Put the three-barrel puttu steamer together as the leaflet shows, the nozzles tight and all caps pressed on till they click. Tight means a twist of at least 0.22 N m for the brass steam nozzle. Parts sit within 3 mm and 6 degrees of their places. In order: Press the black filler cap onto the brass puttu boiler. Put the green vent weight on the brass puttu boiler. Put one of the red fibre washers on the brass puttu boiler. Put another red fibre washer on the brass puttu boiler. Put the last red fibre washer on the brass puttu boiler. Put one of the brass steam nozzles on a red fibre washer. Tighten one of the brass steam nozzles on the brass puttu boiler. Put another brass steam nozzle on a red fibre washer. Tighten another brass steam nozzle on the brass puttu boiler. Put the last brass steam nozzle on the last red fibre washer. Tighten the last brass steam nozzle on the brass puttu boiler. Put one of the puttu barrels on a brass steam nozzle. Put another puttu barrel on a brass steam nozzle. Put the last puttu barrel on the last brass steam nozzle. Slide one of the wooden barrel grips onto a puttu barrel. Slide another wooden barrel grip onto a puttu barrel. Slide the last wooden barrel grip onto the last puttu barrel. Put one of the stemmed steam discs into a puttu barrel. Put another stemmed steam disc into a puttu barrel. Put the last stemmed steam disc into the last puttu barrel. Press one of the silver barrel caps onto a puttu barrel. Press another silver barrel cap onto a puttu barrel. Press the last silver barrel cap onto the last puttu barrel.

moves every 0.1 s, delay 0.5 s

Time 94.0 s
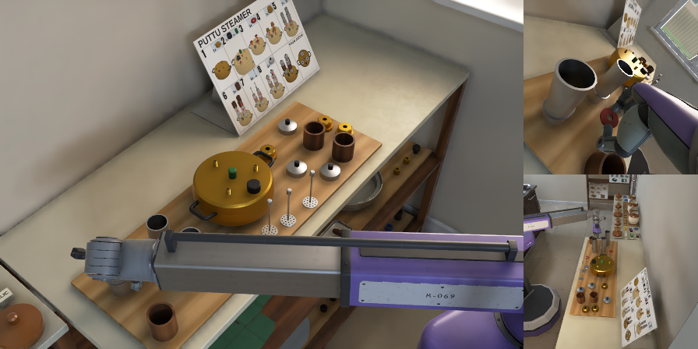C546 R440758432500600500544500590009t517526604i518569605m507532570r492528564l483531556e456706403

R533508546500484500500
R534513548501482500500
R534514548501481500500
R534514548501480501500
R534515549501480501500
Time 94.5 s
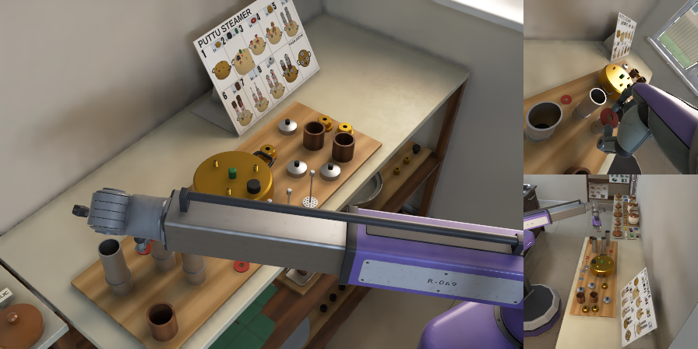C546 R445740441500600500538500593009t517526604i518569605m507533570r492528564l483531556e462691409

R533515547501481500500
R531514544500482500500
R528512540500484501500
R527511538501487501500
R524511533501490501500
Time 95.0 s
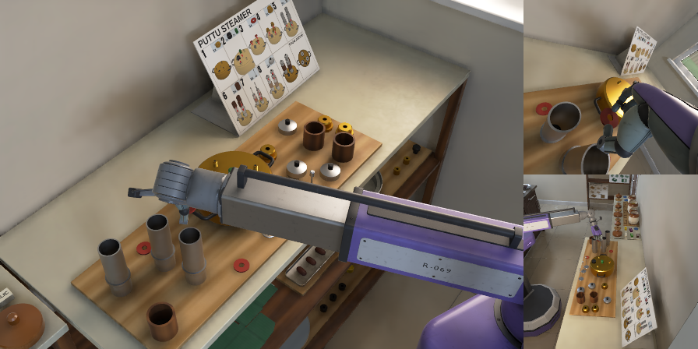C546 R461746464500600500507500600009t517526604i518569605m507533570r492528564l483531556e485696427

R520511527501494500500
R514511519500497500500
R509512511
R505510505
R502507502
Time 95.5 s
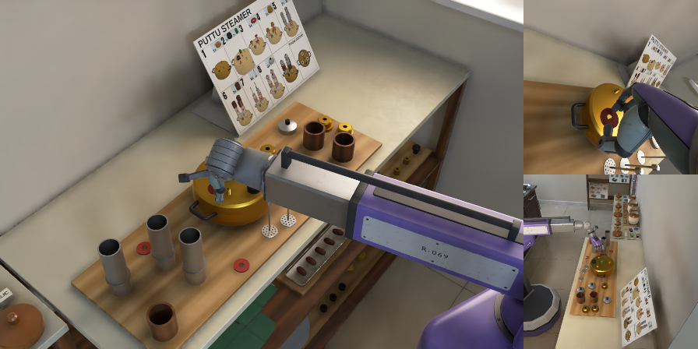C546 R474753485500600500480500598009t517526604i518569605m507533570r492528564l483531556e505702446

hold
R501501500
hold
hold
hold
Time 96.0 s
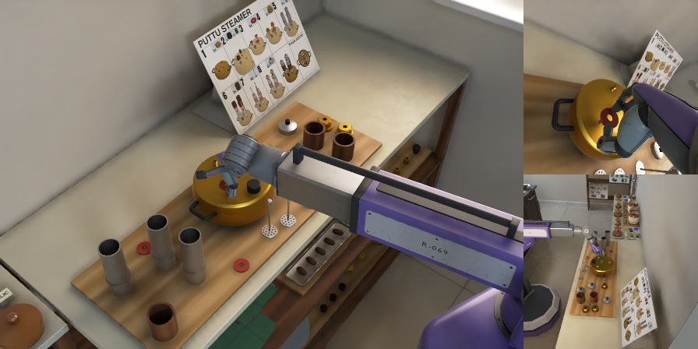C546 R479759492500600500476500597009t517526604i518569605m507533570r492528564l483531556e511707453

hold
R501499499501500502500
R502500499502500504500
R502501499503500506500
R503502499503500507500
R502503499502500505500
R502505499501500503500
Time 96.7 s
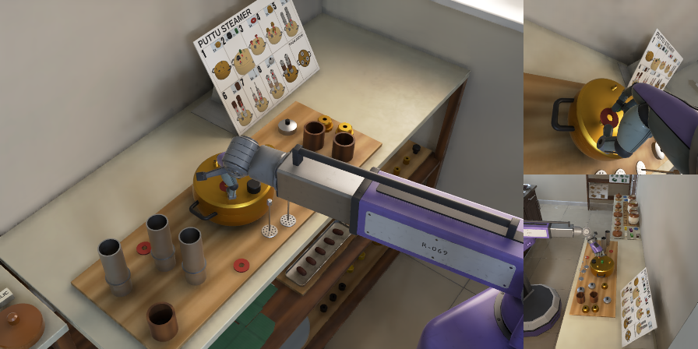C546 R479760492500600500476500597009t517526604i518569605m507533570r492528564l483531556e511708453

R501507500
R501509500
R501510500
R501509500
R501505500
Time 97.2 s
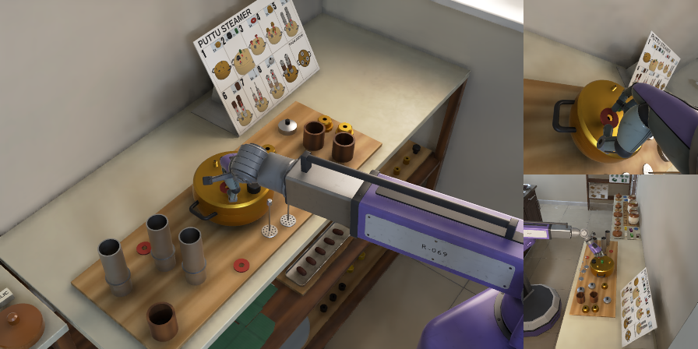C546 R479761492491600504476494597009t517526604i518569605m507533570r492528564l483531556e516710451

hold
hold
hold
R502498499t500502500i500497499r500500499l500500501
R501497500t499500500i500501500r500500501l500500501
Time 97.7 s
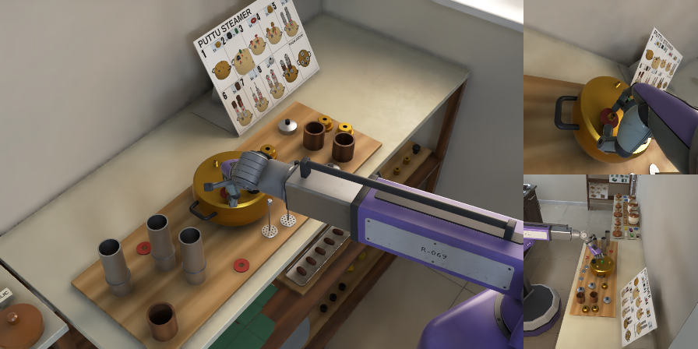C546 R479766492490599504476494597009t517526604i518569605m507533570r492528564l483531556e516715451

R501497500t500499500r499500500l501500500
Rr500500499l501500500
Rt500497500i500503500m500500504r500500503l500500502
Rt499494501i499506500m500501510r500501506l500500509
Rt499493502i499507500m500502511l500500506
Rm499503510r499502509l500501509
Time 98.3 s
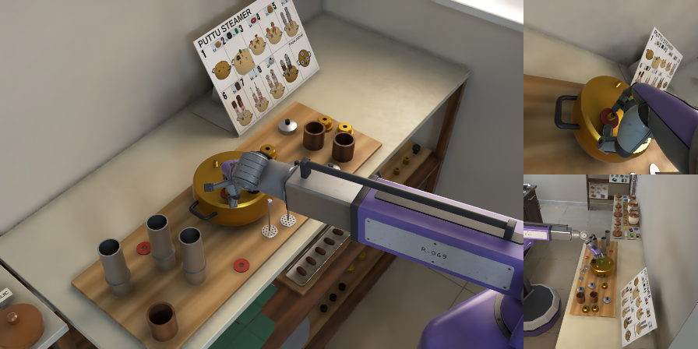C546 R479765492490599504476494597010t517526604i518570605m507533570r492528564l483531557e516715451

Rm499502507
R501496500m500502505r499502506l500501505
R501491500m500501503
R503486494500499500500l500501502
R505484483500497499500l500501502
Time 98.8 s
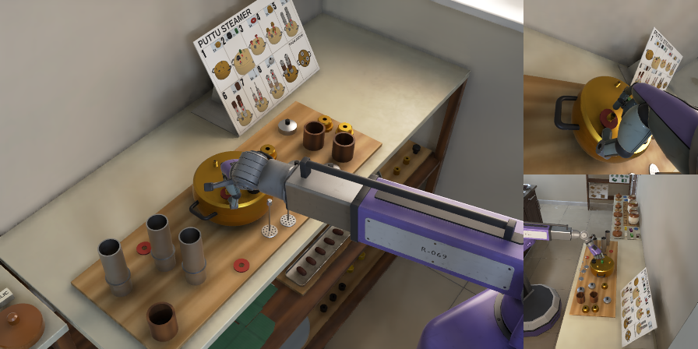C546 R479765492490599504476494597022t516519606i517577605m507534582r492529572l482531564e516715451

R507488470500492498500l500501502
R509496459499486497500
R511503453499482497500
R511508451499480497500
R511513454499480497500
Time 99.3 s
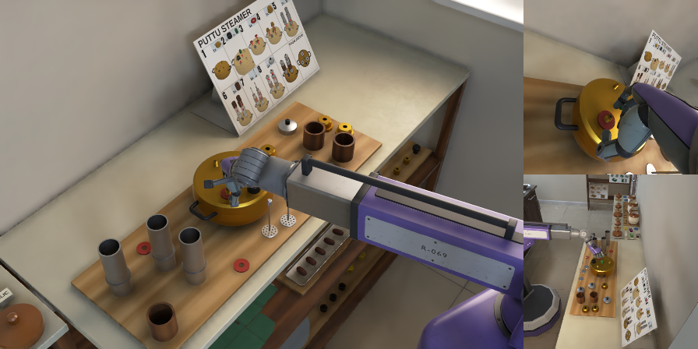C546 R480761489491600504475494597023t516518606i517578605m506536587r491531578l482532569e517711449

R510518459499481496500
R508524466499484497500
R506529474499486497500
R504530481499489498500
R503528489
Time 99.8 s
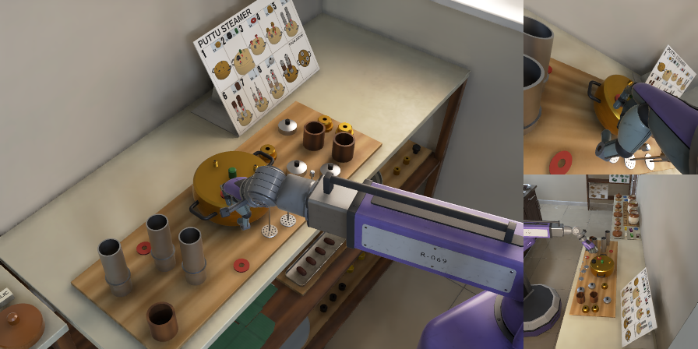C546 R484762470495600502451496587023t516518606i517578605m506536587r491532578l482532570e525710437

R502524494499498500500
R502519498
R501513499
R501507500
R501503500
